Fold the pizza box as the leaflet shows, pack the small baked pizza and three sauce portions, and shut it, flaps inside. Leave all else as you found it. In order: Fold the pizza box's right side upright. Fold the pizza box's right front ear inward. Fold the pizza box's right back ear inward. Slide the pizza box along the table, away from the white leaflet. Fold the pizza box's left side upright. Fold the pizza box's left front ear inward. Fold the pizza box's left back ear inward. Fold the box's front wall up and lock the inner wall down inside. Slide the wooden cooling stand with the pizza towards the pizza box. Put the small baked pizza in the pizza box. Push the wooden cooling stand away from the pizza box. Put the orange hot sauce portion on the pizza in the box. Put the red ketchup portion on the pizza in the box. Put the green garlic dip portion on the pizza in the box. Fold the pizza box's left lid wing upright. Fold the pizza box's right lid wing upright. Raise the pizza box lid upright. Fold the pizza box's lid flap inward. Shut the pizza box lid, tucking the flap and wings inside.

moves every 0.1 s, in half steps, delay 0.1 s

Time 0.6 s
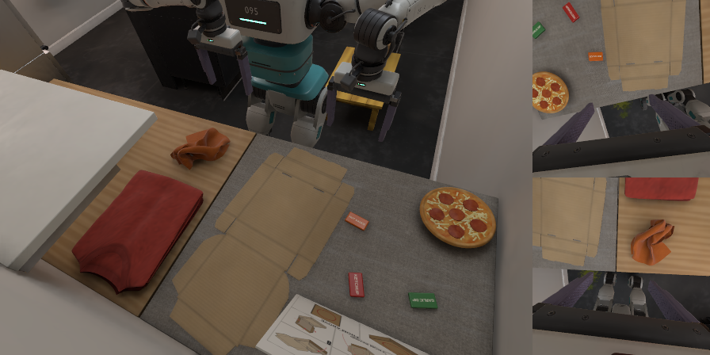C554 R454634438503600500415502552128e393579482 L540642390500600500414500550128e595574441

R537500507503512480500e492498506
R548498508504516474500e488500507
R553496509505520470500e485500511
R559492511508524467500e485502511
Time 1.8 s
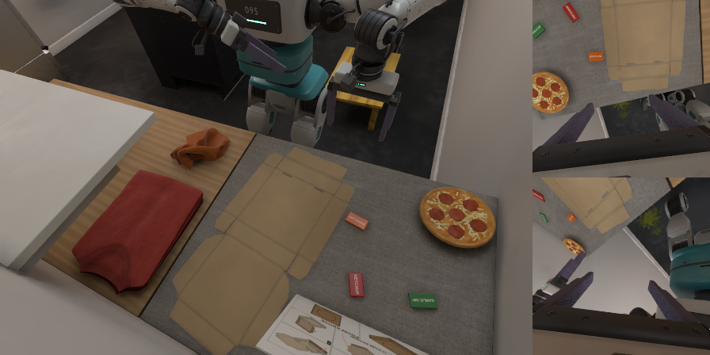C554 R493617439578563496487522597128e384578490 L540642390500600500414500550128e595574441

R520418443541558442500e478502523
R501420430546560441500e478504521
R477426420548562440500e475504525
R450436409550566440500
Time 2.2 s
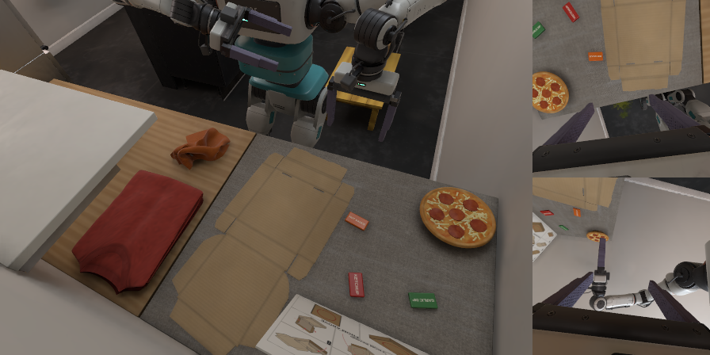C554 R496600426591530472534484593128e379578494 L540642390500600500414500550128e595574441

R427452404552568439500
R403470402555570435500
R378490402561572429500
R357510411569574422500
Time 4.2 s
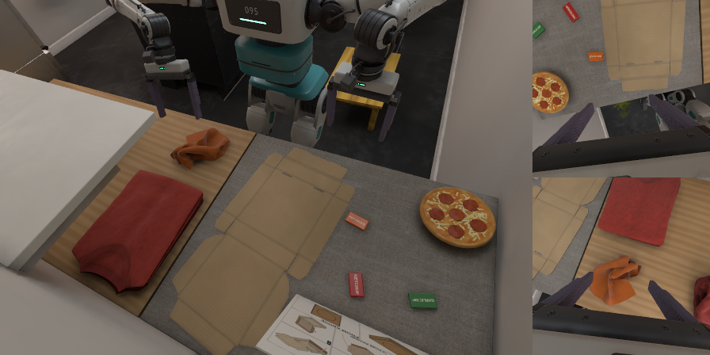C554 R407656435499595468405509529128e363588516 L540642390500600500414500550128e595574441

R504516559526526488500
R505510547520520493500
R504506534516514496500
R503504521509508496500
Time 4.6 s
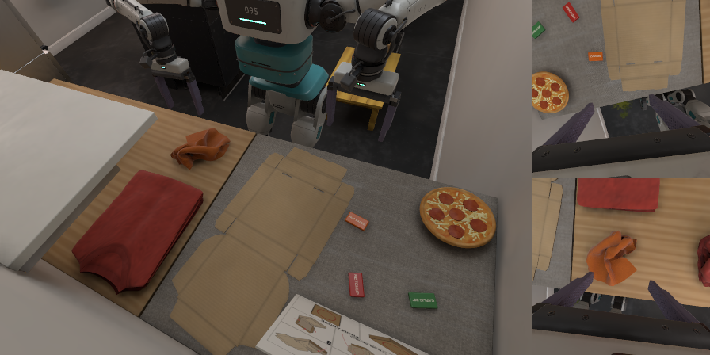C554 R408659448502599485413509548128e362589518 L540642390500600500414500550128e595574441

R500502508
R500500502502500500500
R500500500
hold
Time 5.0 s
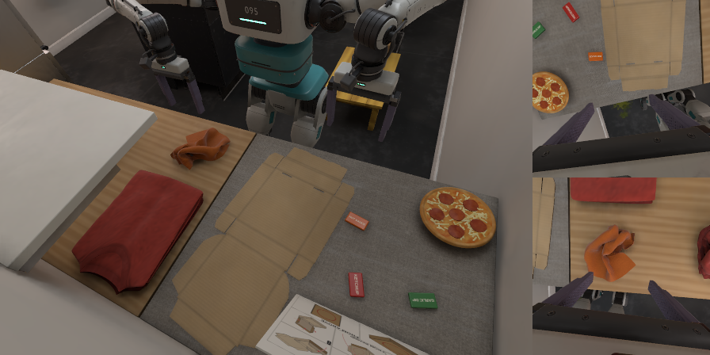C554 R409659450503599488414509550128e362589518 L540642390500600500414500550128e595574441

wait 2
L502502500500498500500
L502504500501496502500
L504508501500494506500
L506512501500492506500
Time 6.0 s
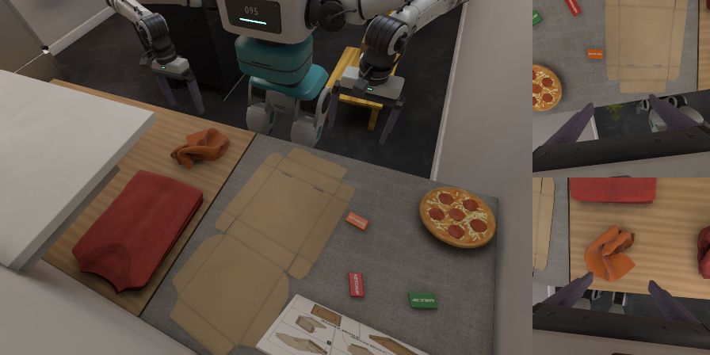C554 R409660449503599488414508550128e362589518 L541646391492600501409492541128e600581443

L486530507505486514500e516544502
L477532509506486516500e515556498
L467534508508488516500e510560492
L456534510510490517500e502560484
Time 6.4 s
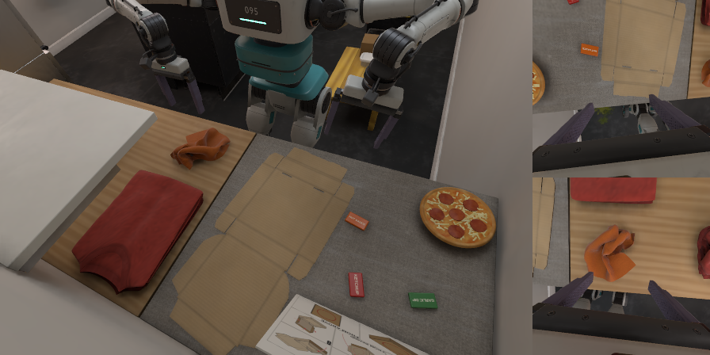C554 R409659449503599488414508550128e362589518 L538652392481598504407480530128e603591443

L445532513510492517500e497562479
L435528515510496517500e490560475
L426526517511498515500e483560469
L417522519509500513500e475556461
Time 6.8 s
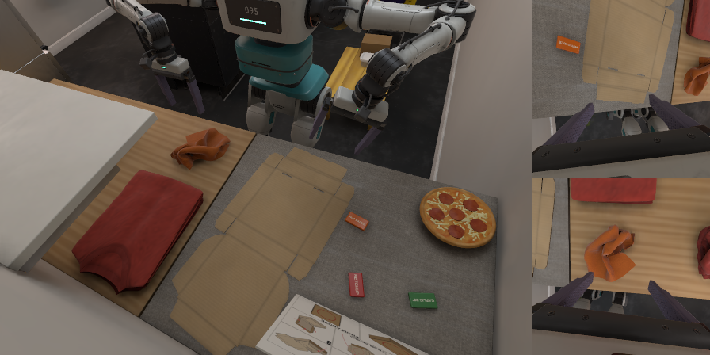C554 R409659449503599488414508550128e362589518 L526660395468594511409466523128e603605439

L410514521508504510500e467540457
L407508524506508508500e458530453
L406504528504510507500e450526451
L408500531503510505500e445512449
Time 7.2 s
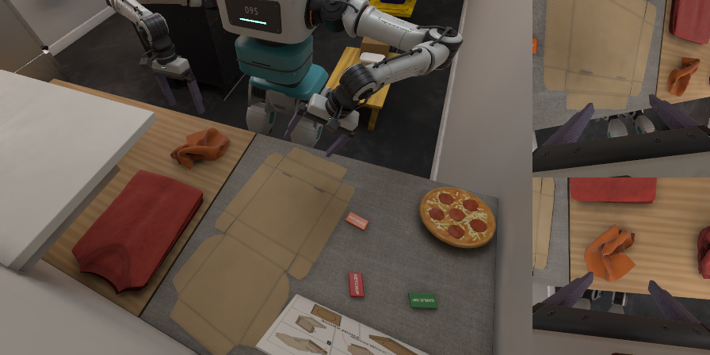C554 R409660449503599488414508550128e362589518 L506663400461590518412458523128e594615429

L414496532500512500500e444504451
L422492532497514497500e440492452
L430492532495512495500e439482456
L437492530492512492500e442474461
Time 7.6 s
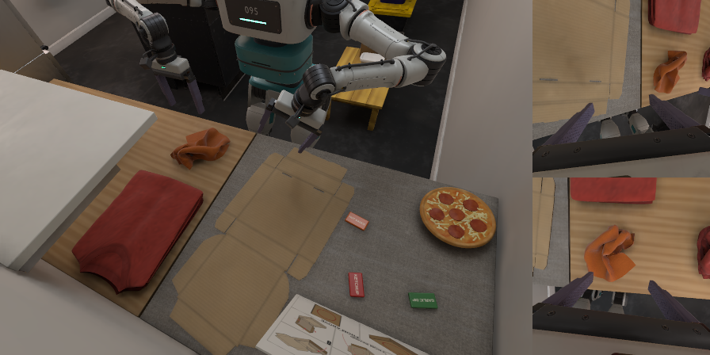C554 R409659449503599488414508550128e362589518 L487663407463590522415457531128e581616417

L446494528490512491500e443462465
L457494522488510491500e445460472
Re500498502 L467494518486508488500e450458477
L474494514486506488500e450450484
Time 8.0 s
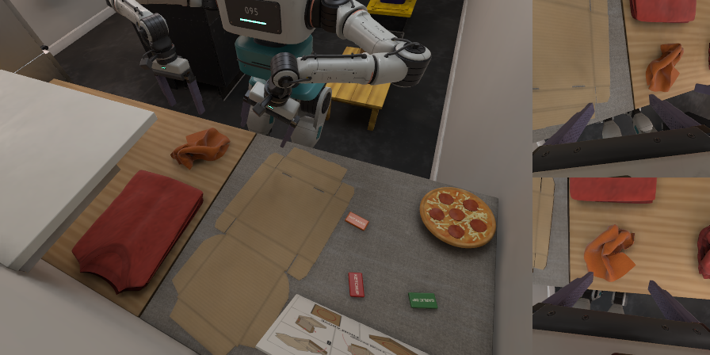C554 R409660449503599488414508550128e362589518 L475661413471594518415467541128e568609409

L480496507484504488500e460454488
L485496502484504490500e461458492
L492496500486504490500e468458496
L494498499488502491500e471462499
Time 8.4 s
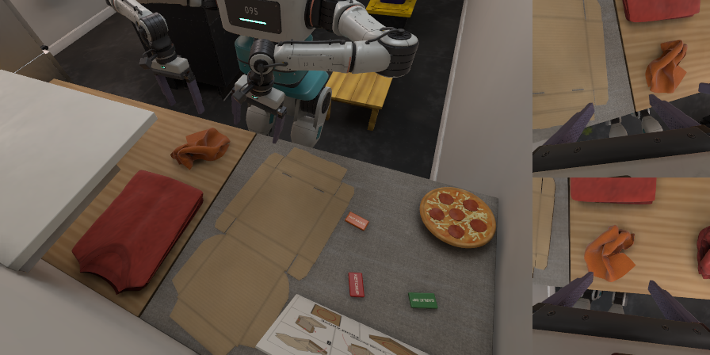C554 R409659449503599488414508550128e362589518 L470660415481598507414480548128e558598406

L497498497489500493500
L499498496491500496500e485476502
L499498496493502496500
hold
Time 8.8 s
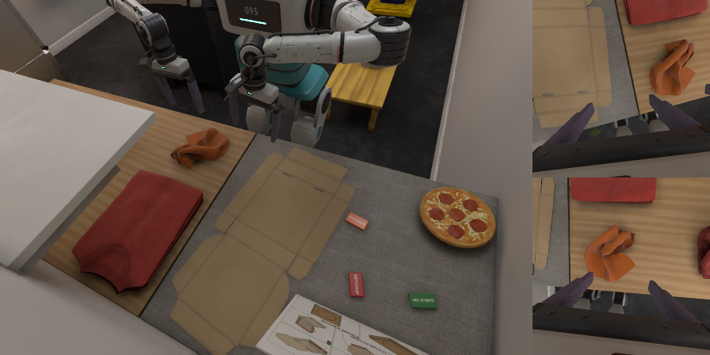C554 R409660449503599488414508550128e362589518 L469660414487599499414489550128e553591406

L500498498499500498500
hold
L500500500
hold
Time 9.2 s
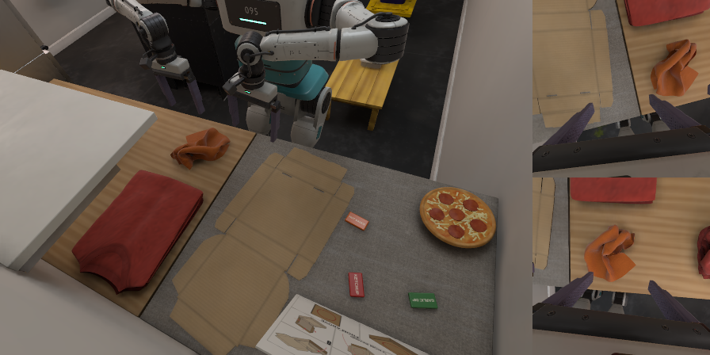C554 R409659449503599488414508550128e362589518 L469659414488599497414492551128e551590406

hold
B500500502
B500500507
B500500514
B500500522
B500500529
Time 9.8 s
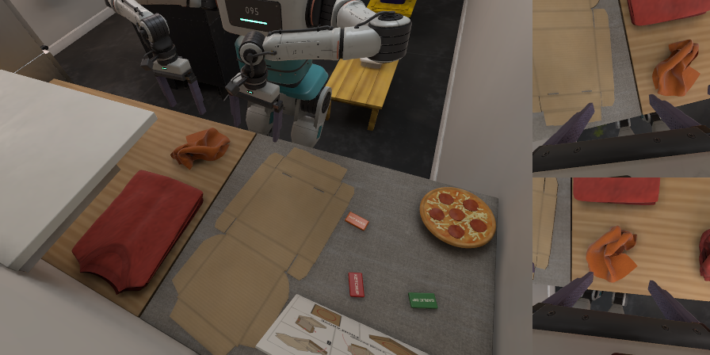C554 R410660448503599488413508548128e362589515 L471659414489599497413492549128e554590408

B500500536
R503500499 B500500542
L502500501 B500500548
B500500554
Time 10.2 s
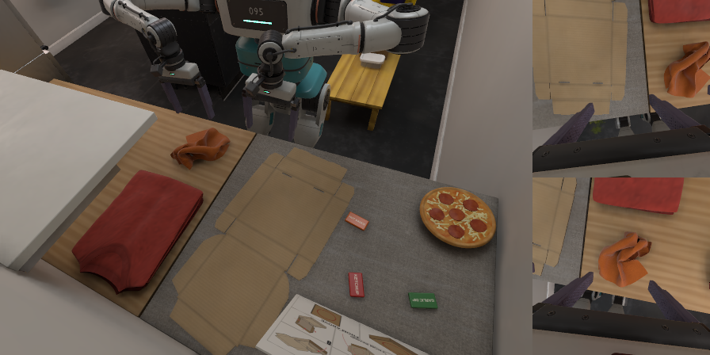C554 R419660439504599489408508539128e364589501 L483659412489599495408492539128e566590415

B500500559
B500500564
B500500568
B500500572
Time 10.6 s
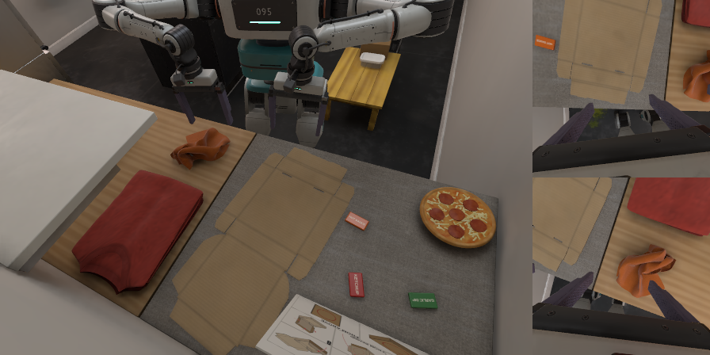C554 R435660427506599490403508521128e370589478 L504660412490599493403492522128e584590431

L503500500500498500500 B500500575
B500500577
L500500500500500500500 B500500579
B500500580
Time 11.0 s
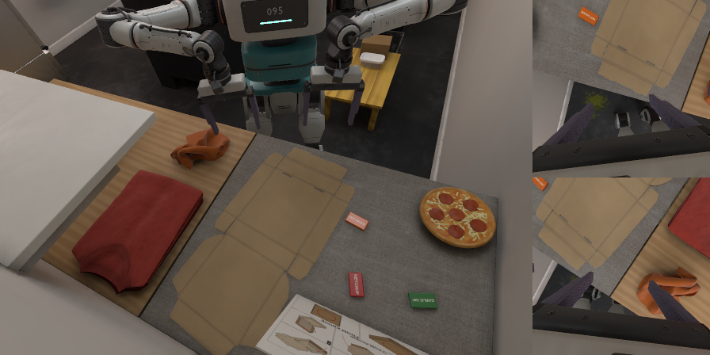C554 R459660417508599492400508498128e383589451 L529660418492599491400491498128e603590455

R502500499 B500500581
B500500581
B500500581
B500500579
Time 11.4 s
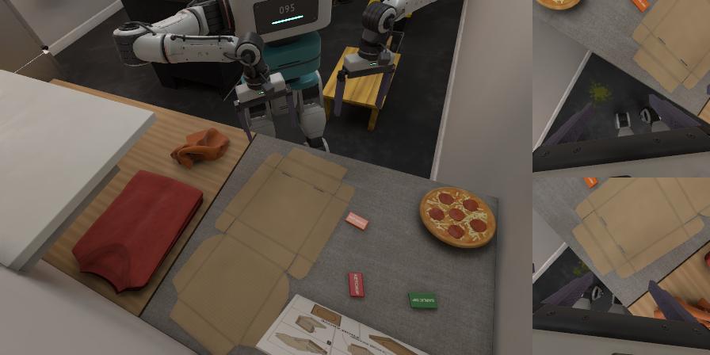C554 R487660412510599494404508473128e405589426 L554660431494599489404491473128e617590485

B500500577
B500500574
B500500571
B500500568
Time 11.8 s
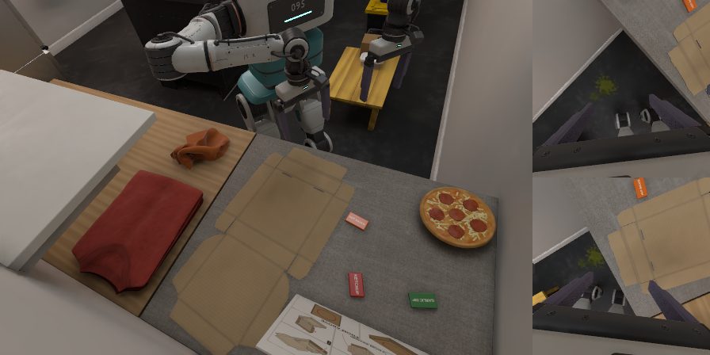C554 R513660414511599497413508451128e431589408 L574660448497599488413491451128e622590516

R498500500 B500500564
B500500558
B500500553
B500500548
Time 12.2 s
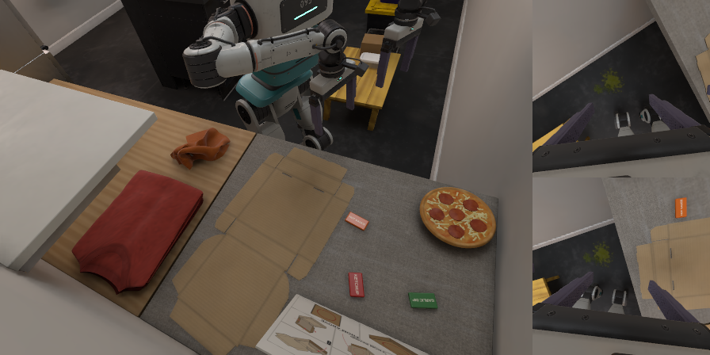C554 R534660420512599499425508435128e455589398 L587660466499599488425491434128e620590542

B500500541
B500500535
L498500498 B500500528
R498500498 B500500521
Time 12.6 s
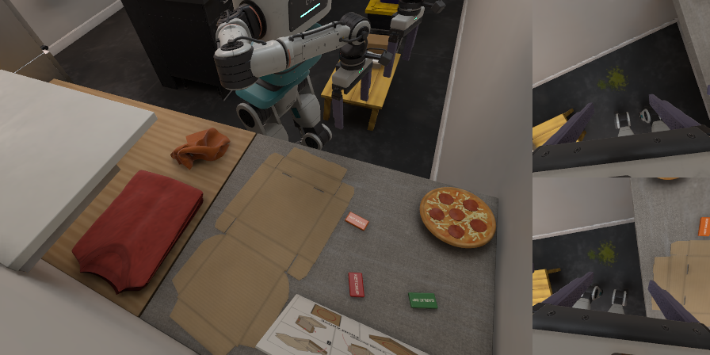C554 R547660427512599500434508425128e472589394 L594660480501599488434491425128e617590559

B500500514
L500500498 B500500507
B504500502
B516500500
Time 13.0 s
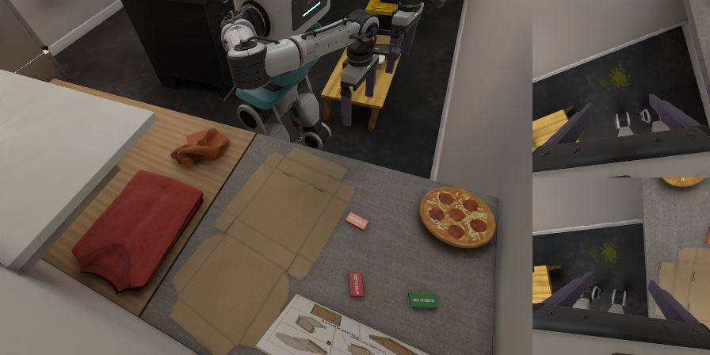C554 R552660429512599501438508422128e477589393 L596660484502599488438491422128e615590565

B531500500
B544500500
B552500500
B556500500
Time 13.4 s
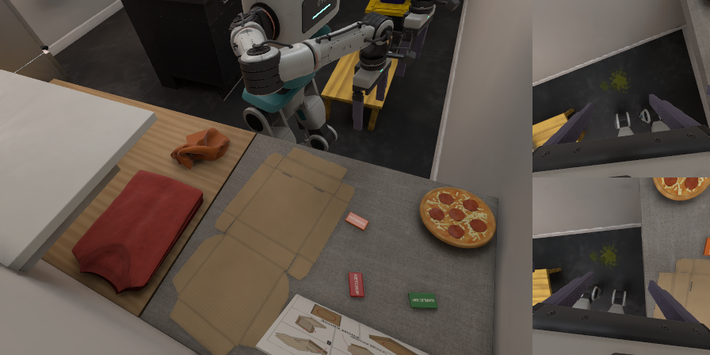C554 R561659422512599501438508422128e487589385 L605659476502599488438491422128e624590557

B554500500
R500500500 B548500500
B538500500
B524500500
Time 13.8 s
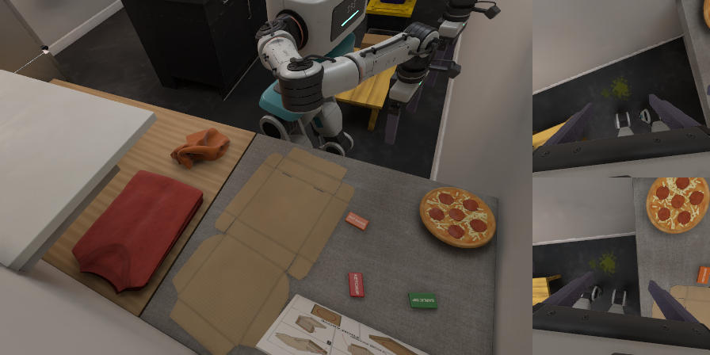C554 R580660407512599501438508422128e506589370 L624660461501599488438491422128e643590542

B509500499
B500500495
B498500489
B499500481
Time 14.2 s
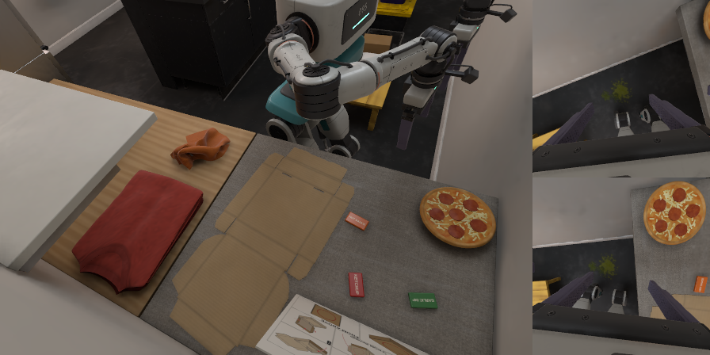C554 R584660402512599501437508423128e510589367 L629660457501599488438491422128e648590537

B500500472
L498500498500502500500 B501500464
R498500500 B501500457
R498500498 B500500451
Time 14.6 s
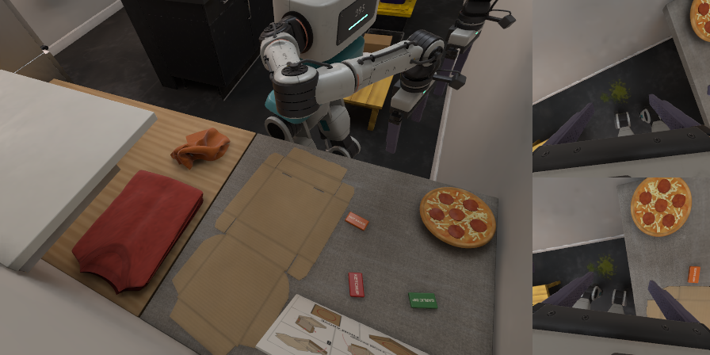C554 R576660398512599500431508428128e499589368 L625660448500599488431491428128e651590527

B500500445
B500500439
B500500433
B500500429
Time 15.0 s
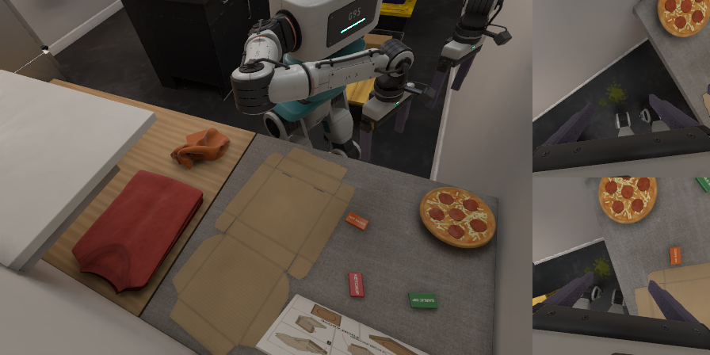C554 R559659391512599498420508441128e477589375 L615660432498599488420491441128e654590505

R498500500 B500500426
B500500424
B500500422
B500500420
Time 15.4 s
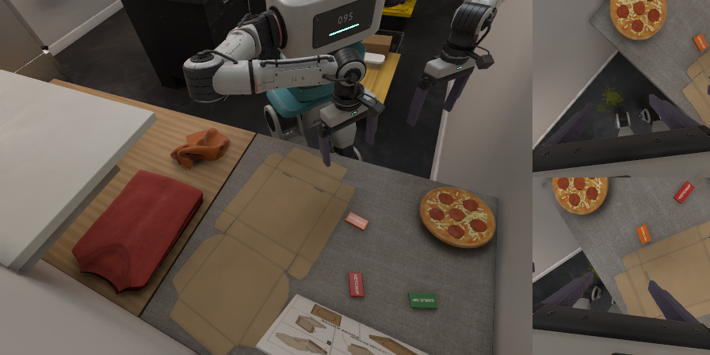C554 R534660386511599495409509461128e451589389 L598660413496599489408491461128e653590475

B500500420
B500500421
B500500422
B500500424
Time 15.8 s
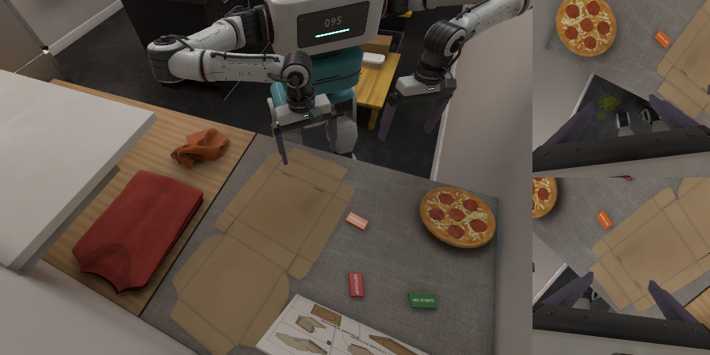C554 R506660387510599493402509484128e427589410 L575660398493599490402492485128e644590444

B500500427
B500500431
B500500436
B500500441
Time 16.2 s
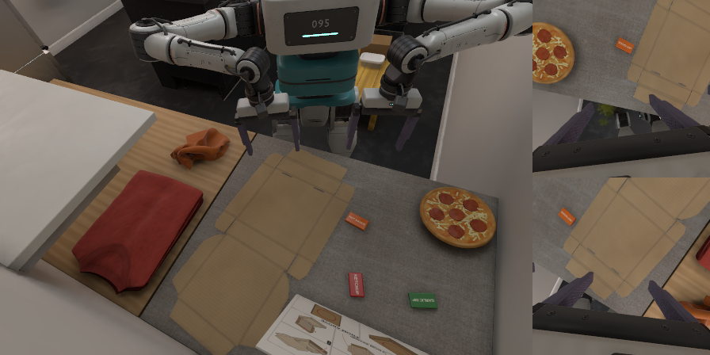C554 R482660394508599490401509507128e410589435 L552660389491599492401492508128e629590418

B500500447
B500500453
R503500499 B500500460
B500500468
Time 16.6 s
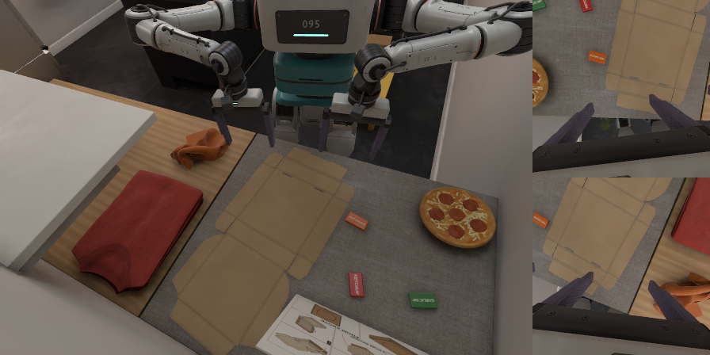C554 R465660403506599489403509524128e401589455 L533660386490599494403492525128e614590401

B500500475
B500500483
R501500498 L503500499 B500500491
hold
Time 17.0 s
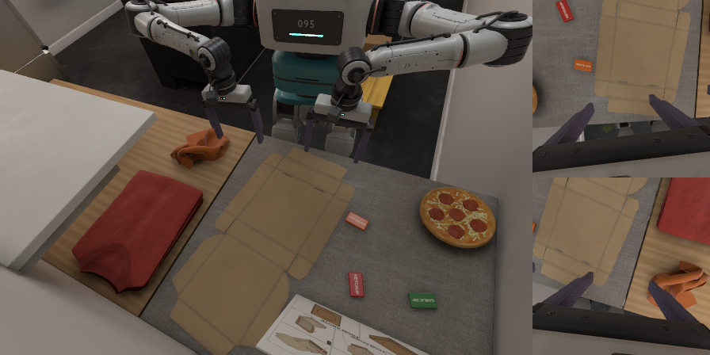C554 R458660408505599489406509532128e398589465 L524660385489599495406492532128e606590394

hold
hold
hold
E498500
E481502
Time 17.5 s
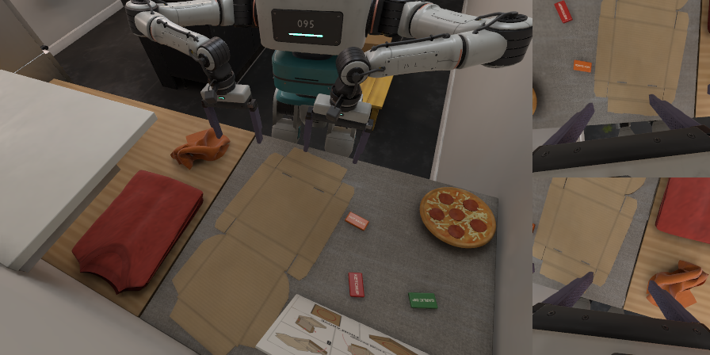C554 R458660408505599489406508532128e398589466 L524660385489599495406491533128e606590394

E452506
E421510
E403512
E406511
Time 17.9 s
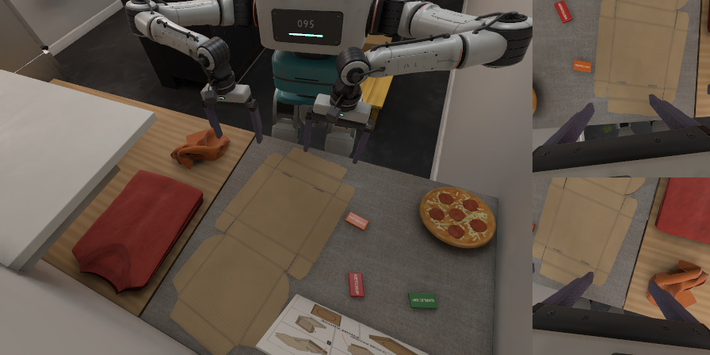C554 R458660408505599489406508532128e398589466 L524660385489599495406491533128e606590394

E430508
hold
hold
hold
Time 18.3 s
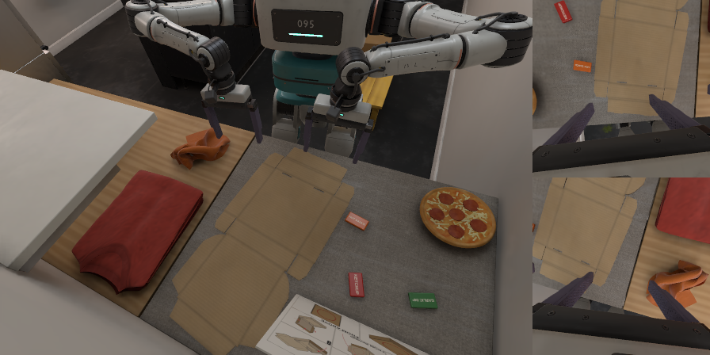C554 R458660408505599489406508532128e398589466 L524660385489599495406491533128e606590394

hold
hold
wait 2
R500500500500500500460 L471514468507508509460
R499504494500502500460 L441528439516516521460
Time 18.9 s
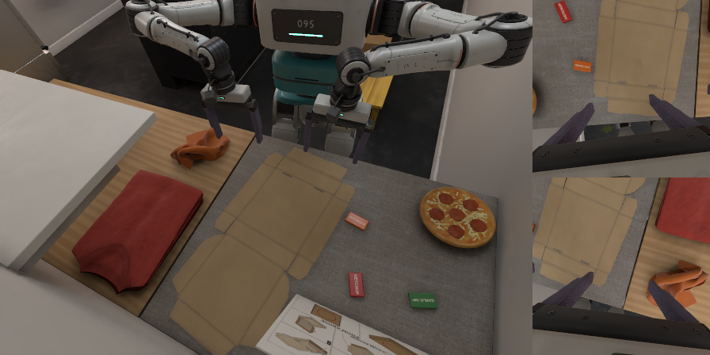C554 R458660408505599489406508532128e398589466 L524660385489599495406491533128e606590394

R501526462502510498460 L434534427520518524460
R500550430506518496460 L434532427518518525460
R499560416506520496460 L432532427516520525460
R501560414506520496474 L434534429516518525472e430544482
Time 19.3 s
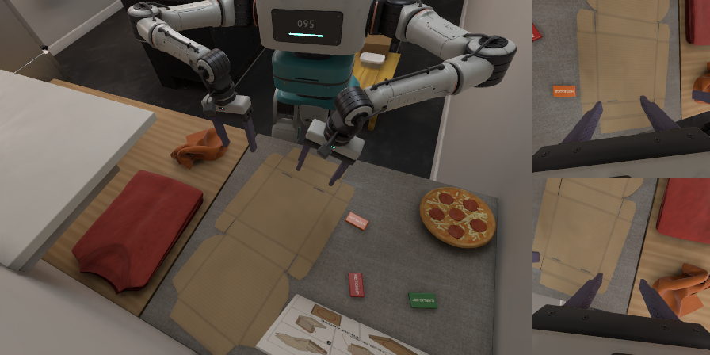C554 R458665400506599491408509539078e401592460 L510666371473596511414471542081e599600390

R501562418504520496500e541534444 L440538435516516523500
R500566428504518496500e540532452 L449546444512514519500
R500572452502514496500 L467562467507508513500
R500572476 L487570487
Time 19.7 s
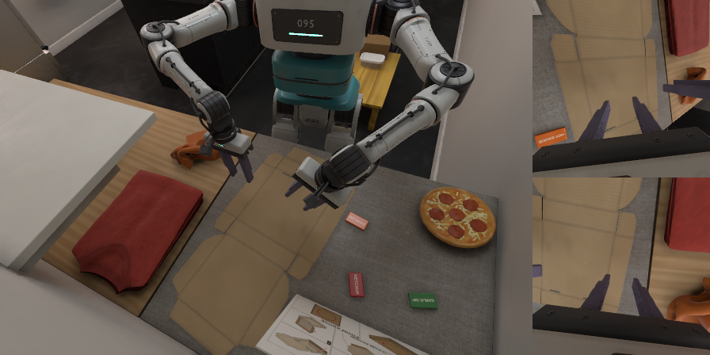C554 R458679382508600495416510553052e411600447 L497675356461588527426452548053e581610387

R499544490498502500500 L498544498498500502500
L500514500
hold
R500500500
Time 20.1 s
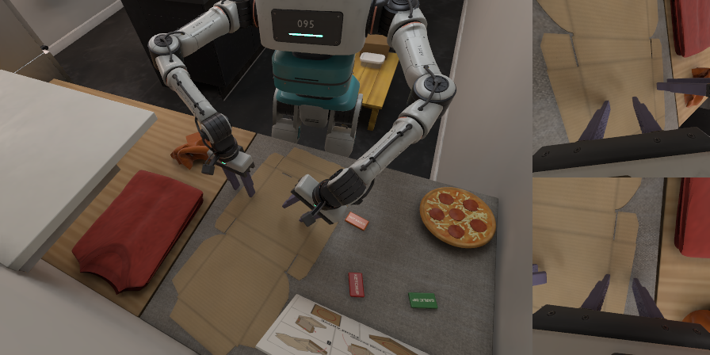C554 R458689379509599495417510555052e413605445 L496684355458586528428450548053e578617387

R500502500 L500502498
R500508500 L500516500
R500514500 L498534502
R502518498 L498544500
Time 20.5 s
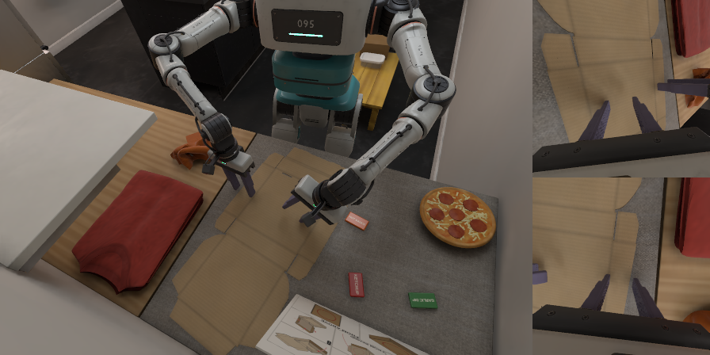C554 R458690379509599494417510555052e413606445 L496686355458587528428450548053e578617387

R504516498 L498548500
R503512494 L498548500
R507510491
R515510485 L496546502
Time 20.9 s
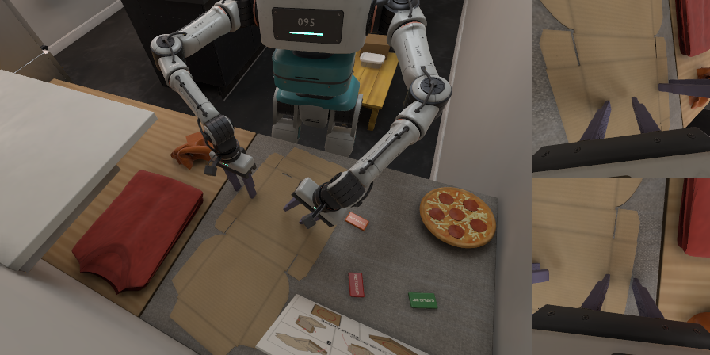C554 R458692379508599494417510555053e414607444 L496688355459587527428451549049e576619388

R522510480 L492546505
R528508478 L490546505
R528508478 L489546507
R530500477495500492500
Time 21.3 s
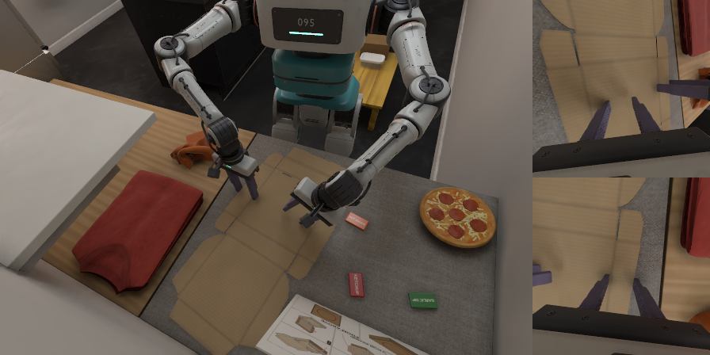C554 R460692378506600496417507556056e417607441 L496688355460588527427452549050e576619388

R530492477493498489500
R530486477491498485500
R532478475489498485500
R532476475489498485504e491490507
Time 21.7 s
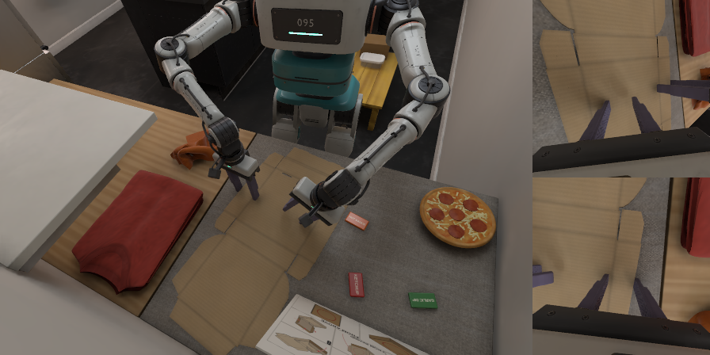C554 R460691378506600495418508556058e417607442 L496688355461588526427453549051e576619387

R534472473489498483500e487490511
R540464471484498475500e474498522 L492546505
R547456466477498468500e466502529 L494546502
R566468452477498466500e481508518 L496546502
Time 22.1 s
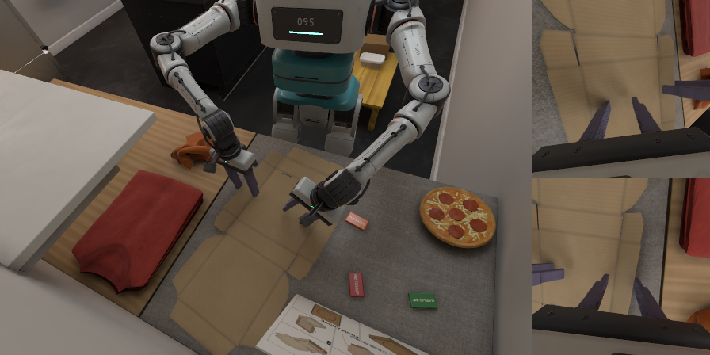C554 R461685377513599491418515556058e413605444 L496688355461588526427453549050e576618388

R579492443481498469500 L498546500
R578530445484498475500
R553560461491500483500
R524566480495500488500
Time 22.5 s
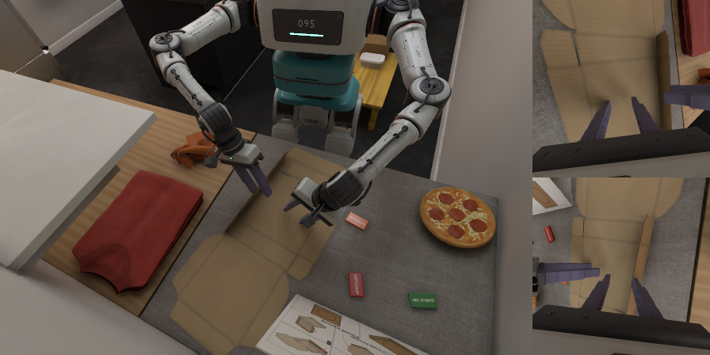C554 R475678367531593478423538551050e414607444 L496688355459587527427451548048e576619388

R513554487495500490500
R507552491 L498546500
hold
hold
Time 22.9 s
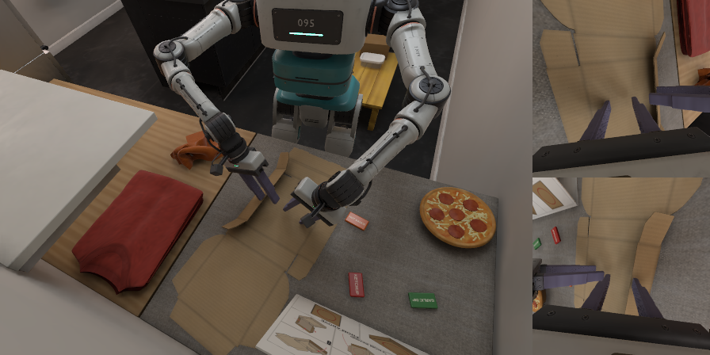C554 R478683365536590475425544550051e414612444 L496688355459587526427451549050e576620388

hold
hold
hold
hold
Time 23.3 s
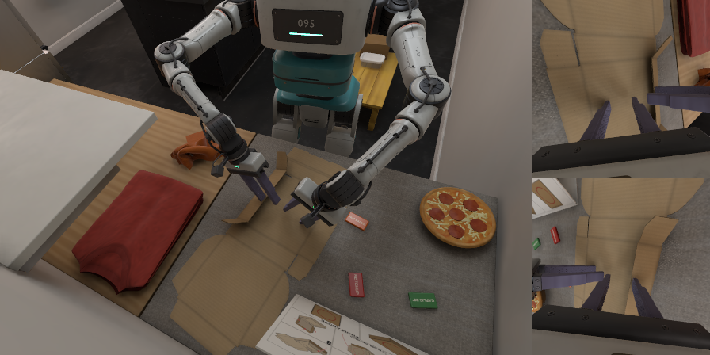C554 R479684365536590475425544550051e415612443 L496688355459587526427451549049e576620388

hold
hold
hold
hold
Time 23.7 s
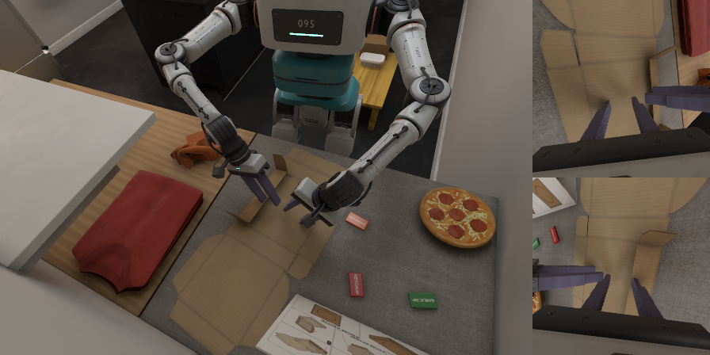C554 R479685365536590475425544550050e415613443 L496688355459587527427451548049e576620387

hold
R484492505507500507460
R471456518513500517460
R471444537514500519460e496442502
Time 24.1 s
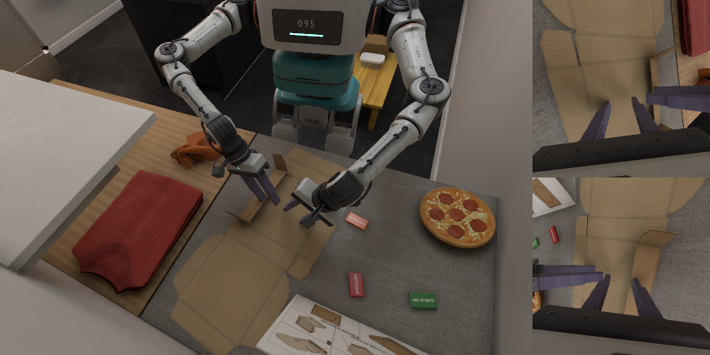C554 R478683366534591477424541551052e415611443 L496688355459587527427451548049e576619388

R479454558513500517460e487444513
R486480577509500513466e472458528 L498538500
R496500593507498507500 L498532500
R500502600504500504500 L498524500
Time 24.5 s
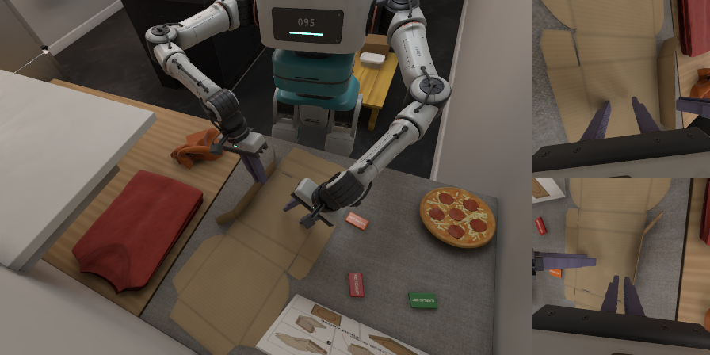C554 R473674379521596484420526554012e411600447 L496688355459587527427451548049e576619388

R503504602504500504500 L498518500
R502512598506500503500 L498518500
R501526588506500503500e476496530
R503552556
